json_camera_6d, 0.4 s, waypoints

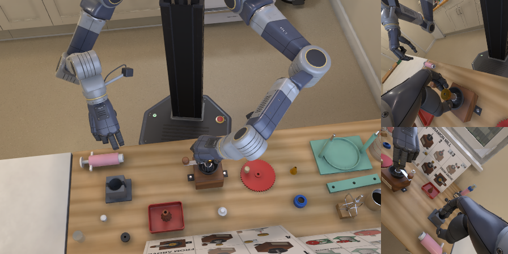R -223 29 1079, 2 52 86, 32 81 -49, 33, tips 15 23 124, 24 70 125, 7 70 125, -10 40 66, -21 39 60. L 56 91 1097, 3 52 85, 89 38 -26, 32, tips 15 -23 125, 24 -69 125, 7 -70 125, -10 -41 59, -22 -41 54. Base. Camera 1929, -2 -52 -85
{"right": {"position": [-0.223, 0.029, 1.079], "rotation": [0.947, -0.285, 0.151, 0.322, 0.808, -0.494], "gripper": 0.033, "thumb": [0.015, 0.023, 0.124], "index": [0.024, 0.070, 0.125], "middle": [0.007, 0.070, 0.125], "ring": [-0.010, 0.040, 0.066], "little": [-0.021, 0.039, 0.060]}, "left": {"position": [0.056, 0.091, 1.097], "rotation": [0.464, -0.763, 0.449, 0.885, 0.384, -0.261], "gripper": 0.032, "thumb": [0.015, -0.023, 0.125], "index": [0.024, -0.069, 0.125], "middle": [0.007, -0.070, 0.125], "ring": [-0.010, -0.041, 0.059], "little": [-0.022, -0.041, 0.054]}, "base": [0.000, 0.000, 0.000]}

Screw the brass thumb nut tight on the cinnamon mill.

{"right": {"position": [-0.223, 0.029, 1.078], "rotation": [0.947, -0.284, 0.147, 0.319, 0.805, -0.500], "gripper": 0.033, "thumb": [0.015, 0.023, 0.124], "index": [0.024, 0.071, 0.125], "middle": [0.007, 0.070, 0.125], "ring": [-0.010, 0.040, 0.066], "little": [-0.021, 0.039, 0.059]}, "left": {"position": [0.056, 0.091, 1.096], "rotation": [-0.295, -0.813, 0.503, 0.955, -0.262, 0.137], "gripper": 0.033, "thumb": [0.015, -0.024, 0.125], "index": [0.024, -0.069, 0.125], "middle": [0.007, -0.070, 0.125], "ring": [-0.010, -0.041, 0.064], "little": [-0.021, -0.040, 0.058]}, "base": [0.000, 0.000, 0.000]}
